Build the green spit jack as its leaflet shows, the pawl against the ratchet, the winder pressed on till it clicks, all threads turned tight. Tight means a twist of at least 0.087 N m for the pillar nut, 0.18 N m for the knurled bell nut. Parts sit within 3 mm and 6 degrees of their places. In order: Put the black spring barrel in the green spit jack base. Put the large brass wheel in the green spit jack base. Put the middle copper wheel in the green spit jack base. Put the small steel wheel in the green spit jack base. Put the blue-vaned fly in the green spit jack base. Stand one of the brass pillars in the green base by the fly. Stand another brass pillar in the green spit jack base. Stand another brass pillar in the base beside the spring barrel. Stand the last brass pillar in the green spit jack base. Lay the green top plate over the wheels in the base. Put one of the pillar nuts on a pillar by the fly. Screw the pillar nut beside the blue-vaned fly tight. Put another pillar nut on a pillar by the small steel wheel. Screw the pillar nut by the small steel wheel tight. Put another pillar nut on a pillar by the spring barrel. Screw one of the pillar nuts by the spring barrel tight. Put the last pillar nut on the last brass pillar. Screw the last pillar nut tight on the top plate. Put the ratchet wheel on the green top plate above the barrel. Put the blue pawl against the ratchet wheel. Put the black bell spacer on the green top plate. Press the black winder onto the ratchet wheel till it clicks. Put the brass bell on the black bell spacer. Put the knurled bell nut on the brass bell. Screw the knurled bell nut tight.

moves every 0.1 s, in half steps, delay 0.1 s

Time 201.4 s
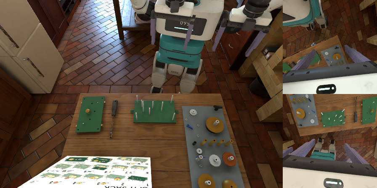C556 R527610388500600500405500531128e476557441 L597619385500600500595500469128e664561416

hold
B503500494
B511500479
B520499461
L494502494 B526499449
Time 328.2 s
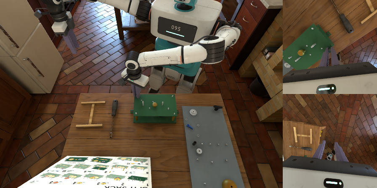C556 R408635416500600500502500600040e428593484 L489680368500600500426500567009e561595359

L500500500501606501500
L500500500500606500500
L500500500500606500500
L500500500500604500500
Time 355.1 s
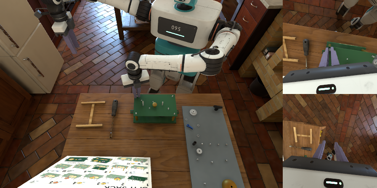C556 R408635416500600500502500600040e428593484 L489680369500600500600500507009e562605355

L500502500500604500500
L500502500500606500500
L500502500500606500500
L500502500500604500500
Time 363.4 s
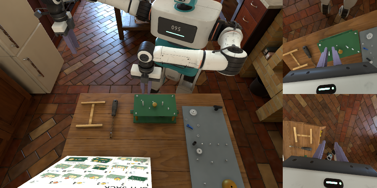C556 R408635416500600500502500600040e428593484 L507665361499600500599500486018e581597348

L587516463501464499503
L588518462500464497500
L588518462500464497500
L587518463501466499500
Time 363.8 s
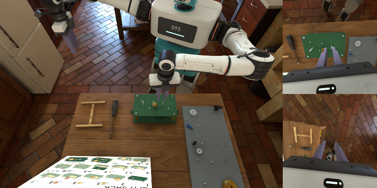C556 R408635416500600500502500600040e428593484 L524668354500600500599500511021e596598344

L587516463500466500500
L587518463499464499500e588508504
L584520466500466497500e582506510
L578532469501468499500
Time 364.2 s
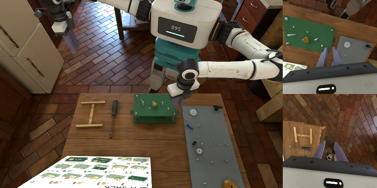C556 R408635416500600500502500600040e428593484 L545673345500600500592500540021e621601344

L568548470501472499500
L548566478500480497500
L530576488499488499500
L514566495
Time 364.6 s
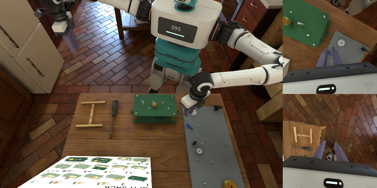C556 R408635416500600500502500600040e428593484 L556684340500600500584500554021e630606346

L504548499
L499528499
L499514499
hold
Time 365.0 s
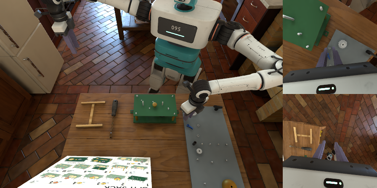C556 R408635416500600500502500600040e428593484 L557694340500600500584500554021e630611345

hold
hold
L500500500
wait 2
L500512500
L500524500
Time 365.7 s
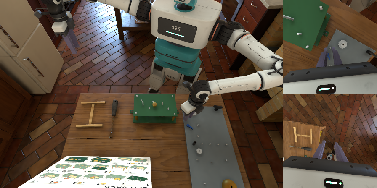C556 R408635416500600500502500600040e428593484 L557695340500600500584500554021e630612345

L500528500e492504497
L500524500
L500514500
L500506500
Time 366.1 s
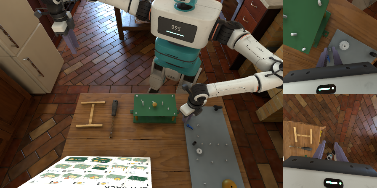C556 R408635416500600500502500600040e428593484 L557700340500600500584500554021e629613345

hold
L500500500500500500479
hold
hold
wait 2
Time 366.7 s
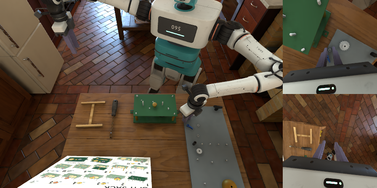C556 R408635416500600500502500600040e428593484 L557700340500600500584500554009e629613345

hold
L500498500
L500488500
L499472501
L497448500
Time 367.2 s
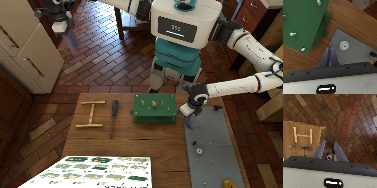C556 R408635416500600500502500600040e428593484 L557698340500600500584500554009e630612345

L490426498
L472416500
L450416501
L428430503e432462491
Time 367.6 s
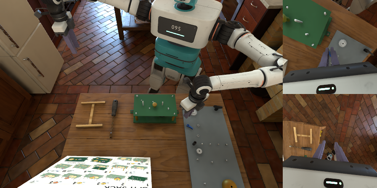C556 R408635416500600500502500600040e428593484 L553681340500600500584500554009e626605344

L411446503e414464492
L401460501
L395468501
L394472503
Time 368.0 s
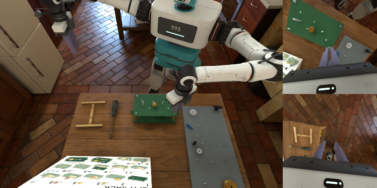C556 R408635416500600500502500600040e428593484 L533670340501600500584499554009e604599343

L394474503
L394474503
L394474503
L398482501
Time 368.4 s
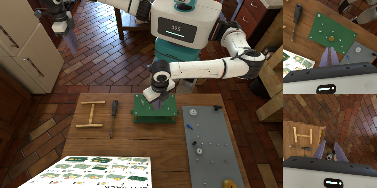C556 R408635416500600500502500600040e428593484 L509664341501600501584499554009e580598348

L404496501
L424530499
L446560499
L472564497
